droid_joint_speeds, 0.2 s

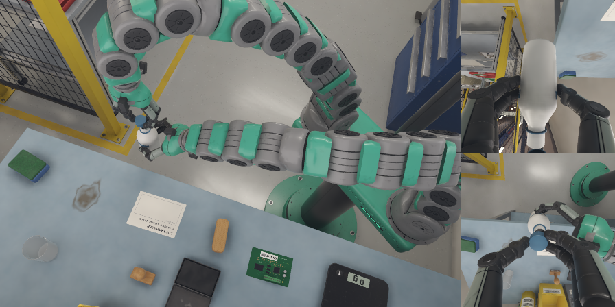R joints 11 13 4 7 -6 37 -150, 643 -403 241, 0 0 -100, -67 74 0, 21, tips 0 -21 146, 12 17 146, -12 18 146. L joints -73 11 26 16 -29 6 -107, 638 -398 137, 44 -69 -58, 85 53 0, 51, tips 0 35 145, 12 -33 146, -12 -33 146. Camera 737 59 943, -29 -33 -90, -82 58 6

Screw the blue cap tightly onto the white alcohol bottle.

[0.00, -0.01, 0.00, 0.02, 0.00, -0.02, 0.00, 0.95, 0.000, 0.000, 0.000, 0.000, 0.000, 0.000, 0.000, 0.000, 0.000, 0.06, 0.00, -0.04, 0.02, -0.02, -0.02, 0.07, 0.71, 0.000, 0.000, 0.000, 0.000, 0.000, 0.000, 0.000, 0.000, 0.000]
